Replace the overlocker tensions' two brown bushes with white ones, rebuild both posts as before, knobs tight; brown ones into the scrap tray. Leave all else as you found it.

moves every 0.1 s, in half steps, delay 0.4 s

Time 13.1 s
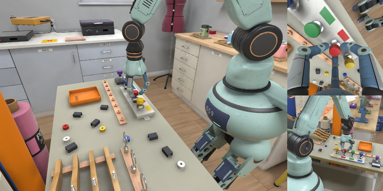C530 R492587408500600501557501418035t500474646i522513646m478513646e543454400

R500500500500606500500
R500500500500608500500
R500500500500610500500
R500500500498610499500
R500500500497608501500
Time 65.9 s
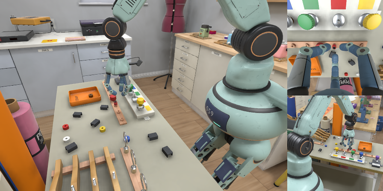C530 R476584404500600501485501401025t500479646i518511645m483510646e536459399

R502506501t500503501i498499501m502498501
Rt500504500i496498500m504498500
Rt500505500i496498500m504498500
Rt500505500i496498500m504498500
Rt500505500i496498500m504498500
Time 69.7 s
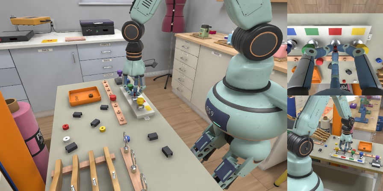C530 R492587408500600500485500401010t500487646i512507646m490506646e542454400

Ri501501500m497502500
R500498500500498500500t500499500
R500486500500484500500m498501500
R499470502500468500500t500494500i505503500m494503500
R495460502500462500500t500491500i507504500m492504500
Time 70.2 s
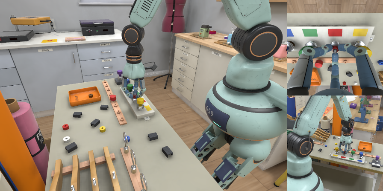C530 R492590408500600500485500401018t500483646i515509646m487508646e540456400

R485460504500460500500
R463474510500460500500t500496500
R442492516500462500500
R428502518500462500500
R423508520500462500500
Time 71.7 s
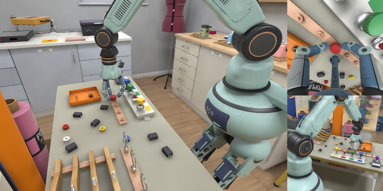C530 R466595415500600500557500418037t500473646i523513646m477513646e525470404

Rt500504500i496498500m504498500
Rt500501500i499499500m501500500
Rt500505497i493495496m507496496
Rt500511495i486491492m514492492
R500498500t500515493i481489489m519489489
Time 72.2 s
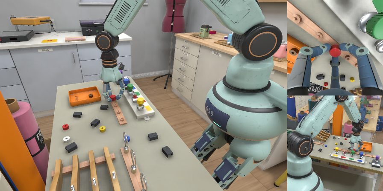C530 R466597415500600500556500417025t500479646i517510647m482510647e525471405

R500484500m517490490
R503466499
R508446497
R520434496500498500500m517491491
R547448488500484500500
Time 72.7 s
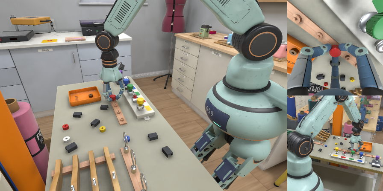C530 R466597415500600500556500417022t500481646i516509646m484509646e525471405

R573470480501468498500
R586488475501462498500
R588496476500462500500
R572504482500462500500
R547508488501464498500
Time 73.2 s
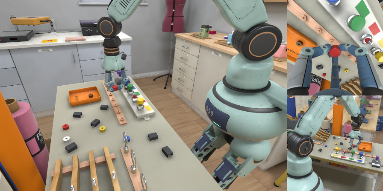C530 R471583414499600500560501420021t500481646i516509646m484509645e534461403

R522506495501476498500
hold
R500500500
hold
hold
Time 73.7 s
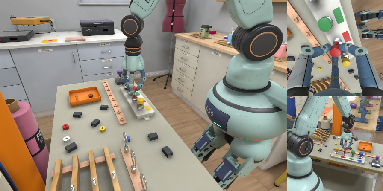C530 R490583408499600501583501444021t500481646i516509646m484509645e545452400

R497504501
R499510502498500499500
R499512502
R500512500
R500510500
R500508500
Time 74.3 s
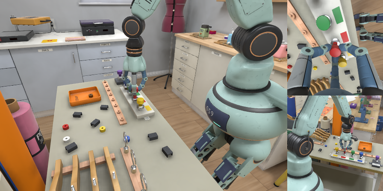C530 R492583408500600501586501450021t500481646i516509646m484509645e545452400

R500506500
hold
hold
hold
R500498500500546500500
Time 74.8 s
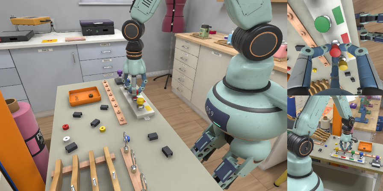C530 R492586408500600500586500450021t500481646i516509646m484509645e543454400

R500498500500592500500
R500500500500606500500
R500500500500608500500
R500498500500606500500
R500498500500606500500
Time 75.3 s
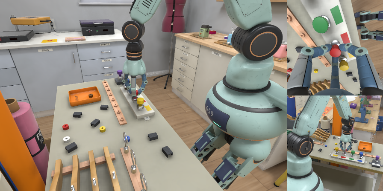C530 R492587408500600500584500446021t500482646i516509646m484509646e542454400

R498500499500608500500
R498500499500608500500
R500498500500608500500
R500500500499606502500
R498500499499606502500
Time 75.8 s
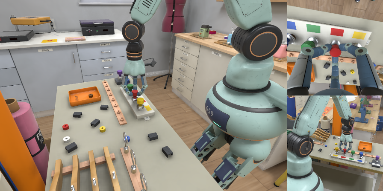C530 R492587408500600501490501401021t500482646i516509646m484509646e542454400

R497498501498608499500
R497500501498608499500
R498500499500608500500
R500498500500606500500i481491489m516492491
R500500500500608500500
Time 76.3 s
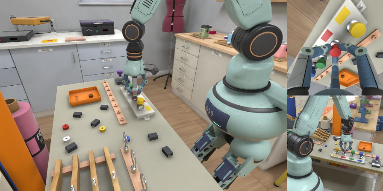C530 R492587408500600501410500456021t500481646i516509646m484509646e542454400

R498500499500610500500
R497498501500608500500
R499500502500606500500
R500500500500606500500
R500498500500608500500
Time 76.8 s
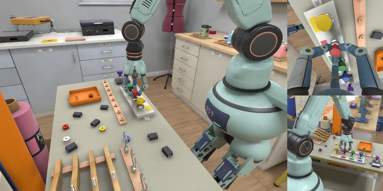C530 R492587408500600500410500544021t500481646i516509646m484509646e542454400

R499500502500608500500
R500500500500608500500
R500498500502608501500
R500500500500608500500
R500500500500608500500t500510495i486493493m513494494
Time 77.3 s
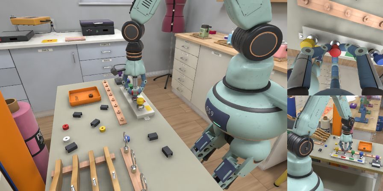C530 R492587408500600500490500599021t500481646i516509646m484509646e542454400

R500498500500608500500t500503499i495497498m504498498
R500500500500600500500t500499500i501500500m499500500
R500500500500562500500t500497500i502501500m497501500
R500500500500522500500t500496500i503502500m496502500
R500500500500504500500m497501500
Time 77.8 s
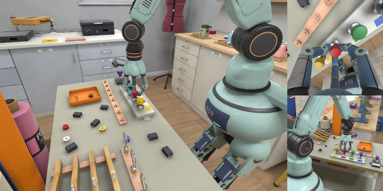C530 R492587408500600500585500552021t500481646i516509646m484509646e542454400

hold
Rt500499500i502501500m499501500
R500500500500492500500t500499500i502501500m499501500
R500500500500456500500t500499500
R500500500500416500500t500499500i501501500
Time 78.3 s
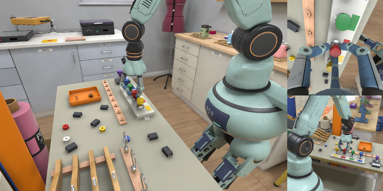C530 R492587408500600500600500506030t500477646i519511646m480511646e542454400

R500500500500398500500
R500500500500394500500
R500500500500394500500
R500500500500396500500
R500500500500398500500
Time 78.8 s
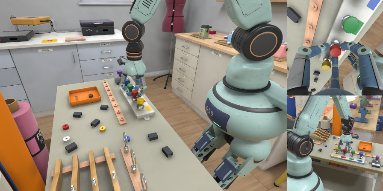C530 R492587408500600500593500538033t500476646i522512646m479512646e542454400

R500500500500396500500
R500498500500394500500
R500498500500394500500
R500500500500396500500
R500500500500396500500
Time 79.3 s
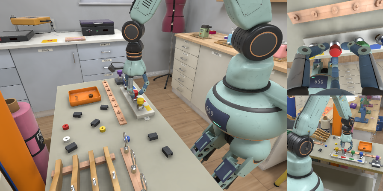C530 R492587408500600500529500596034t500475646i522513646m479512646e542454400

R500500500500396500500
R500500500500396500500
R500500500500394500500
R500500500500394500500
R500500500500394500500
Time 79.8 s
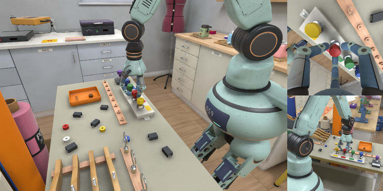C530 R492587408500600500435500576034t500475646i522513646m479512646e542454400

R500500500500394500500
R500500500500396500500
R500500500500396500500
R500500500502394501500
R500500500502394501500t500504500i496498500m503498500
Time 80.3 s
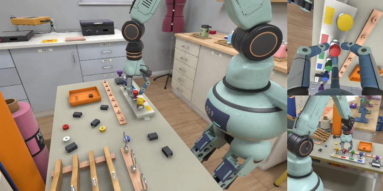C530 R492587408500600500403500477034t500475646i522513646m479512646e542454400

R500498500500394500500
R500498500500402500500t500504500i496498500m504498500
R500500500500436500500t500504500i496498500m504498500
R500500500500480500500t500499500i496497500
R500500500500536500500t500499500i496497500m501499500
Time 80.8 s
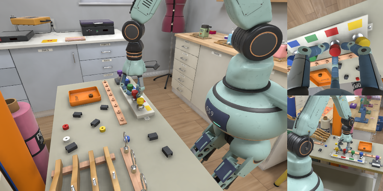C530 R492587408500600501457501410034t500475646i522513646m479512646e543454400

R500500500500582500500t500504499i496497498m504498498
R500502500500602500500t500511496i488494493m511493494
R499502502500606500500t500516493i482491489m518489490
R497500501500606500500i481491489m518489489
R498500499500606500500
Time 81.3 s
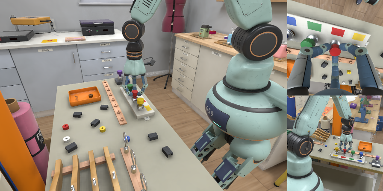C530 R492586408500600500502500400025t500478647i517509647m483510647e543454400

R500500500500606500500m517488490
R499500502499606502500
R500500500499604502500
R500500500498606499500
R499500502498606499500
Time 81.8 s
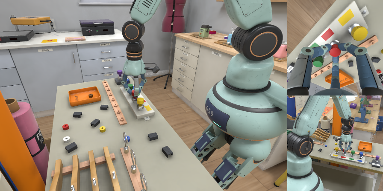C530 R492587408500600501418501443021t500481646i516507646m485510646e542454400

R500500500500606500500
R500500500500606500500i481493490
R500500500500606500500
R500500500500604500500
R500500500500606500500
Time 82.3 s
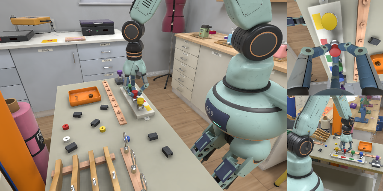C530 R492587408500600500408500539021t500481646i516507646m485510646e542454400

R500500500500606500500
R500500500500606500500
R500500500500606500500
R500500500500606500500i480494490
R500500500500606500500
